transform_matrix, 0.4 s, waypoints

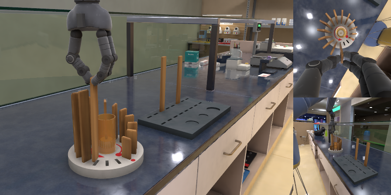R 666 338 280, -5 -1 -100, -96 -27 5, 2, tips 0 -13 176, 15 11 178, -15 11 178. Base. Camera 222 863 423, 46 -84 -28, -87 -48 2
matrix: 0.272 -0.961 -0.046 0.666 -0.962 -0.272 -0.006 0.338 -0.006 0.046 -0.999 0.280; gripper: 0.002; thumb: 0.000 -0.013 0.176; index: 0.015 0.011 0.178; middle: -0.015 0.011 0.178
base: 0.000 0.000 0.000

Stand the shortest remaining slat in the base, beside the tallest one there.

matrix: 0.272 -0.961 -0.046 0.666 -0.962 -0.272 -0.006 0.337 -0.006 0.046 -0.999 0.280; gripper: 0.000; thumb: 0.000 0.004 0.167; index: 0.015 -0.002 0.172; middle: -0.015 -0.002 0.172
